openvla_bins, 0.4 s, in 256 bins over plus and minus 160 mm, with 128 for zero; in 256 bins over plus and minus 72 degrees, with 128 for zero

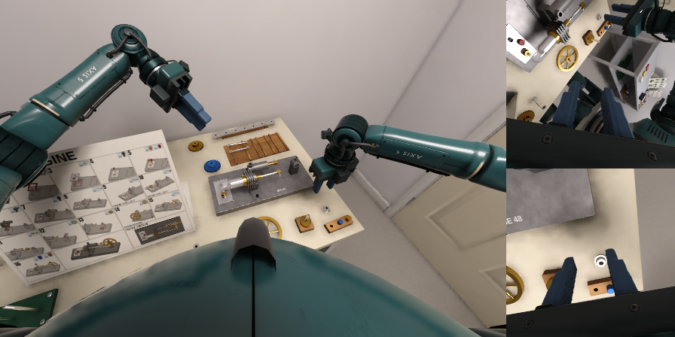R 210 54 579, 0 63 77, 94 -26 21, 38. L -121 -112 460, 67 71 24, 55 -25 -80, 28. Base. Head 0 50. Camera 560, 0 -64 -77

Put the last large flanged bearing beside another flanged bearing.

146 155 123 127 128 127 89 128 128 128 128 128 128 65 128 128 128 128 128
